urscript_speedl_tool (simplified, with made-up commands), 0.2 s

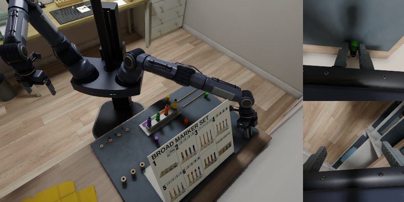R -516 649 564, 0 100 0, 100 0 -9, 110. L 532 854 454, 31 87 -38, 77 0 63, 20. Base. Camera 1726, 1 78 62, 100 -2 0

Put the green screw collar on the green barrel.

right: speedl(in_tool([0.000, 0.000, 0.000, 0.00, 0.00, 0.00]), a=5)
right: rq_move(0)
left: speedl(in_tool([-0.031, -0.011, -0.110, -0.04, -0.03, -0.03]), a=5)
left: rq_move(216)
set_base([0.000, 0.000, 0.00])
